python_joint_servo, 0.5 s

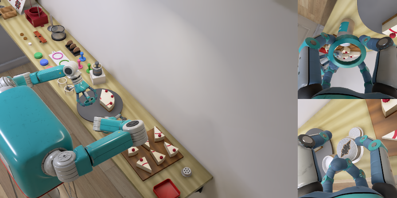R joints 90 28 -106 110 30 -64 -69, 474 -22 139, 66 20 -72, -69 -20 -69, 13, tips 0 -44 123, 27 0 125, 0 -18 79, -27 0 126. L joints 29 44 -21 113 -105 85 126, 430 188 182, 13 -56 -82, 23 82 -52, 60, tips 0 36 123, 36 0 123, 0 -37 123, -37 0 123. Torso joints 576. Camera -253 -1000 1626, 48 50 -72, 76 -64 6
right.servo_j([1.565, 0.482, -1.857, 1.915, 0.528, -1.116, -1.209])
right.gripper.move(0.013)
right.move_thumb(0.000, -0.044, 0.123)
right.move_index(0.027, 0.000, 0.125)
right.move_middle(0.000, -0.018, 0.079)
right.move_ring(-0.027, 0.000, 0.126)
left.servo_j([0.505, 0.761, -0.372, 1.975, -1.829, 1.482, 2.198])
left.gripper.move(0.060)
left.move_thumb(0.000, 0.036, 0.123)
left.move_index(0.036, 0.000, 0.123)
left.move_middle(0.000, -0.037, 0.123)
left.move_ring(-0.037, 0.000, 0.123)
torso.move(0.576)

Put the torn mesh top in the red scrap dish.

right.servo_j([1.482, 0.686, -1.889, 1.972, 0.507, -1.229, -1.064])
right.gripper.move(0.014)
right.move_thumb(0.000, -0.045, 0.123)
right.move_index(0.014, 0.000, 0.121)
right.move_middle(0.000, -0.017, 0.080)
right.move_ring(-0.013, 0.000, 0.121)
left.gripper.move(0.045)
left.move_thumb(0.000, 0.016, 0.117)
left.move_index(0.003, -0.005, 0.110)
left.move_middle(0.000, -0.003, 0.109)
left.move_ring(-0.004, -0.005, 0.109)
